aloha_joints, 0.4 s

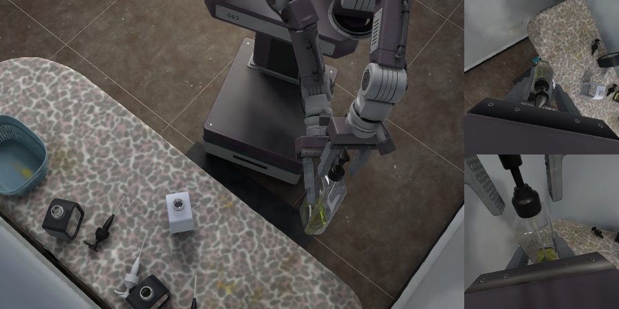R joints -53 60 84 42 -44 145, 558 266 875, 88 39 -27, 45 -88 18, 51. L joints 13 22 85 7 56 -169, 520 268 974, 30 -4 -95, 44 -88 18, 60. Torso joints 547. Camera 1037 195 2107, -38 -12 -92, -36 93 2
[0.230, 0.390, 1.478, 0.129, 0.985, -2.945, 0.54, -0.920, 1.044, 1.463, 0.726, -0.770, 2.538, 0.46, 0.547]

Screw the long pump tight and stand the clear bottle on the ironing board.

[0.250, 0.307, 1.353, 0.121, 1.195, -2.937, 0.54, -0.917, 1.051, 1.446, 0.780, -0.764, 2.507, 0.42, 0.548]
